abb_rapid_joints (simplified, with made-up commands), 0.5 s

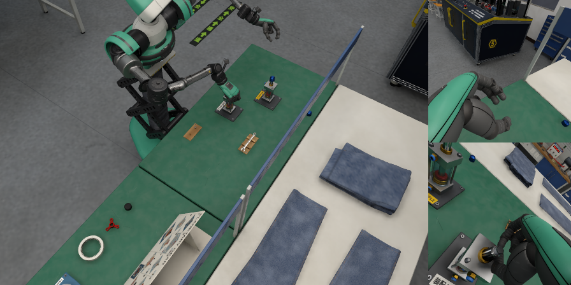R joints 94 20 -99 97 51 -72 82, 522 44 129, 0 0 -100, 100 9 0, 0, tips 17 36 106, 19 55 108, 6 45 63, -10 43 56, -22 42 50. L joints 58 99 -55 121 41 -53 131, 526 455 269, 70 -26 -67, -34 -94 1, 30, tips 15 -24 124, 24 -69 125, 6 -70 125, -10 -40 66, -21 -40 59. Torso joints 270. Base. Camera 1119 -1020 1574, -30 46 -84, 82 57 2
T_ROB_R: MoveAbsJ [94.4,19.6,-99.1,97.4,50.5,-72.4,82.1], v10, fine, tool0;
T_ROB_R: g_MoveTo 0.0;
T_ROB_R: Set_thumb [17.3,35.7,106.3];
T_ROB_R: Set_index [18.8,55.1,108.5];
T_ROB_R: Set_middle [6.5,45.0,62.6];
T_ROB_R: Set_ring [-10.1,43.5,56.1];
T_ROB_R: Set_little [-22.0,41.6,50.5];
T_ROB_L: MoveAbsJ [58.3,98.7,-55.3,120.8,41.1,-53.4,131.0], v10, fine, tool0;
T_ROB_L: g_MoveTo 30.1;
T_ROB_L: Set_thumb [15.1,-24.3,124.2];
T_ROB_L: Set_index [24.0,-69.1,125.3];
T_ROB_L: Set_middle [5.9,-69.7,125.2];
T_ROB_L: Set_ring [-9.8,-39.9,66.0];
T_ROB_L: Set_little [-21.1,-39.5,59.3];
Set_torso [269.9];
Set_base [0.0,0.0,0.0];

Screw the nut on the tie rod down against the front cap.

T_ROB_R: MoveAbsJ [94.3,27.2,-98.5,91.5,81.0,-45.1,13.4], v80, fine, tool0;
T_ROB_R: g_MoveTo 7.6;
T_ROB_R: Set_thumb [17.0,31.6,106.4];
T_ROB_R: Set_index [17.2,63.9,107.2];
T_ROB_R: Set_middle [6.5,44.4,69.4];
T_ROB_R: Set_ring [-10.1,39.9,62.2];
T_ROB_R: Set_little [-21.6,39.5,55.1];
T_ROB_L: MoveAbsJ [58.1,98.5,-55.5,120.7,40.9,-53.3,131.2], v10, fine, tool0;
T_ROB_L: g_MoveTo 30.3;
T_ROB_L: Set_thumb [14.4,-24.6,124.0];
T_ROB_L: Set_ring [-9.9,-39.8,65.9];
T_ROB_L: Set_little [-20.8,-39.6,59.4];
Set_torso [271.5];
Set_base [0.0,-0.2,0.0];
